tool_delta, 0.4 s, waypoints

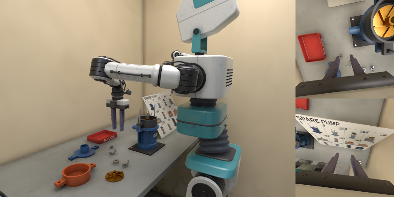R 198 167 1362, 0 100 0, 52 0 85, 50. L -166 335 1023, 0 100 0, 84 1 -54, 43. Base. Camera 457, 0 16 99, 100 -1 0

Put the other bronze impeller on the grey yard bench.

R500500500500500500500 L551565377499500500500 B500500500
